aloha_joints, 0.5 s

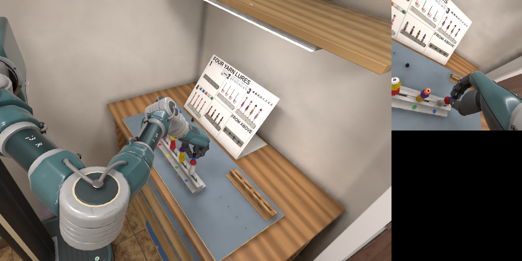R joints 76 65 -90 118 42 -68 71, 530 -229 159, 2 -4 -100, 99 -13 3, 4, tips 15 36 124, 24 54 124, 6 55 125, -10 43 56, -22 41 51. Torso joints 738. Camera 239 -706 750, 39 65 -66, 89 -44 10
[1.335, 1.136, -1.569, 2.066, 0.726, -1.182, 1.234, 0.04, 0.015, 0.036, 0.124, 0.024, 0.054, 0.124, 0.006, 0.055, 0.125, -0.010, 0.043, 0.056, -0.022, 0.041, 0.051, 0.738]

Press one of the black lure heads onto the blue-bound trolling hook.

[1.334, 1.135, -1.566, 2.064, 0.732, -1.185, 1.229, 0.00, 0.015, 0.052, 0.119, 0.023, 0.049, 0.123, 0.006, 0.046, 0.121, -0.010, 0.042, 0.056, -0.021, 0.041, 0.052, 0.737]
